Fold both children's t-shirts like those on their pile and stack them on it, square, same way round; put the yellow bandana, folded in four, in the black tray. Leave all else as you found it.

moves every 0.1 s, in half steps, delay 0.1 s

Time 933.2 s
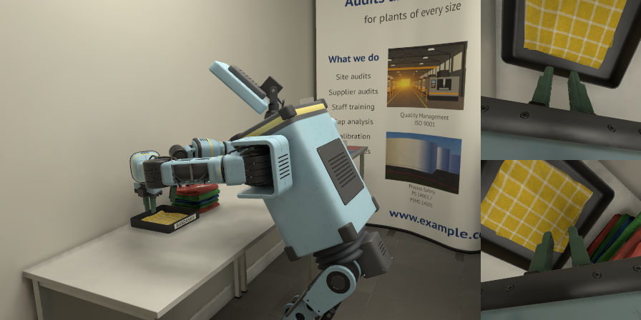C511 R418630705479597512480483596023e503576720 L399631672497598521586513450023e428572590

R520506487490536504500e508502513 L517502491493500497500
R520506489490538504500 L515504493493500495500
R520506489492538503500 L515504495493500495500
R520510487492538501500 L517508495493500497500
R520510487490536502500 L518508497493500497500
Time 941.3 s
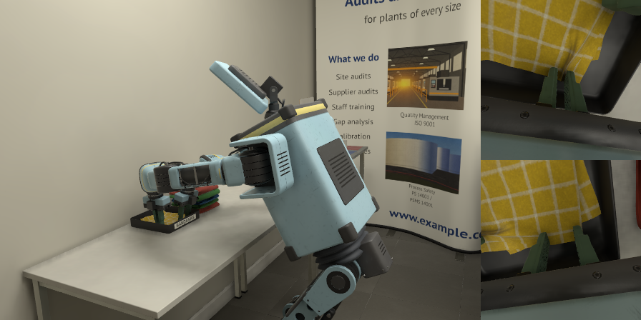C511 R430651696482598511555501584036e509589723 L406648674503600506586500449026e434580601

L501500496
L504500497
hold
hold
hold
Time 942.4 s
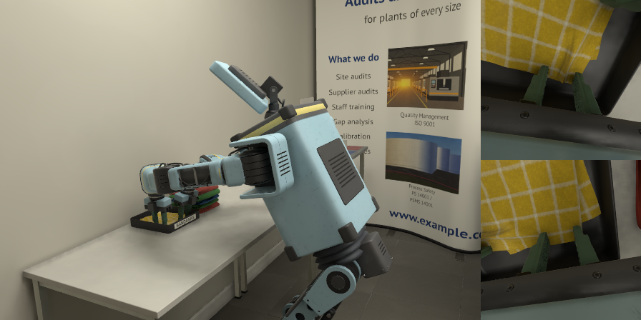C511 R430651696482598511555501584036e509589723 L407649673502600505586500449036e434581601

hold
L500506498500500498497
hold
L500506500500500500497
hold
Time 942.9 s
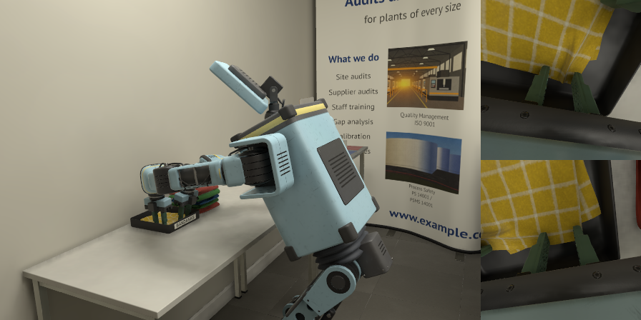C511 R430651696482598511555501584036e509589723 L407649673502600505586501450031e434581600

L500506498498500498497
hold
L500506500500500498497
L500506498500500500500e498494500
L500506498500500500497
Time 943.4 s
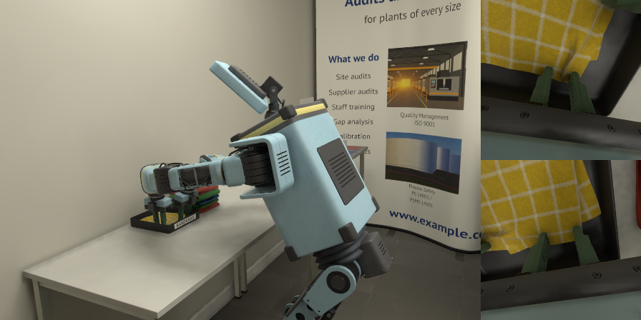C511 R430651696482598511555501584036e509589723 L407649673502600505586501450025e434580601

hold
R500506500 L502506498498500498497
hold
L500506500500500498497
L500506500
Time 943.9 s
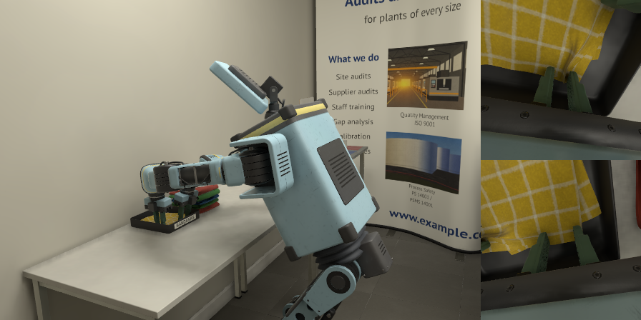C511 R430651696482598511555501584036e509589723 L407649673502600505586500450017e434580601

L502506498500500500497
hold
L500506498498500498497
hold
L500506500500500500497
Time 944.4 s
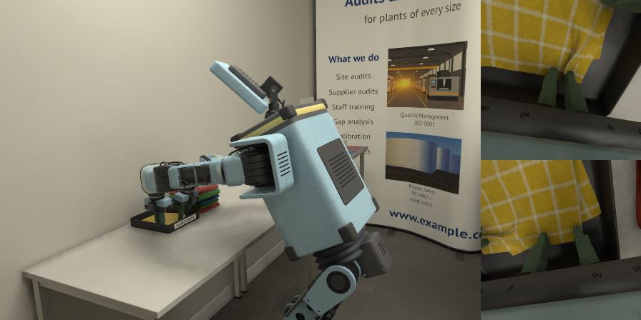C511 R430651696482598511555501584036e509589723 L407649673503600505586500450012e434580601

L500506500500500500500
L500506498498500500497
hold
L500506498500500498497
hold
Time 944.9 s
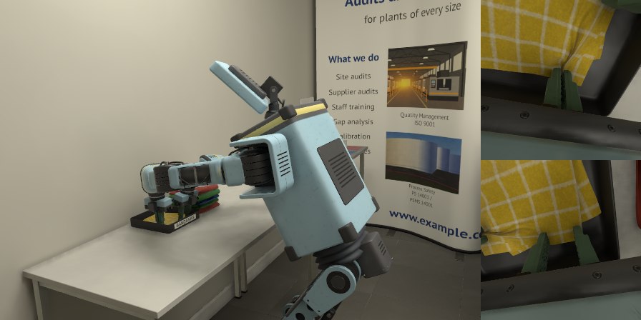C511 R430651696482598511555501584036e509589723 L407649673502600505586500450002e434580601

hold
hold
L500506500
L498506500498500500507
L496506501
L494506503
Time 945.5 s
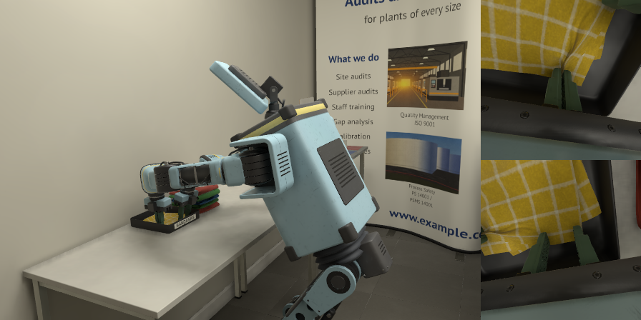C511 R430651696482598511555501584036e509589723 L406649673502600504586500450002e434580602

hold
L496506503
L494506503
L494506503
L494506501
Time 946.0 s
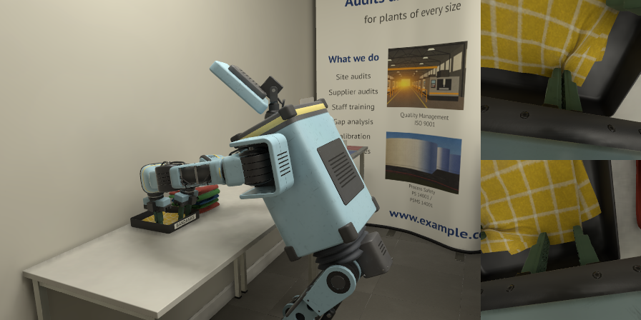C511 R430651696482598511555501584036e509589723 L405649674502600504586500450002e435580603

L494506501
L494506501
L494506501500500500500
L494506501
L494506503
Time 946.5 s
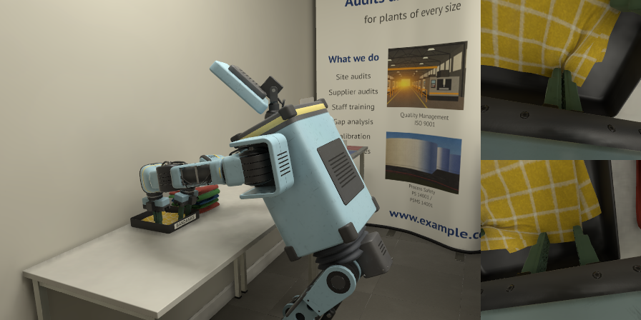C511 R430651696482598511555501584036e509589723 L404649674502600504586500450002e436580604

L494506503
hold
hold
hold
L498498500
L496492503
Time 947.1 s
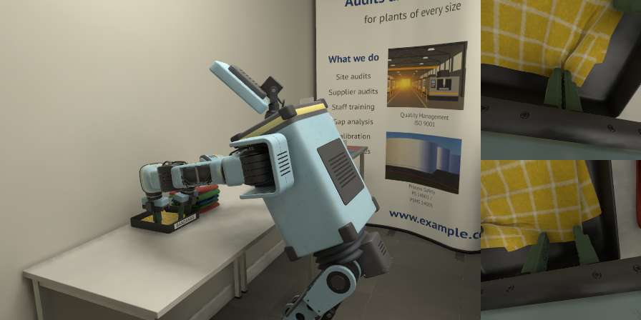C511 R430651696482598511555501584036e509589723 L404649675502600504586500450002e436580605

L496492503
hold
hold
hold
L502500498500500500538
L506500497
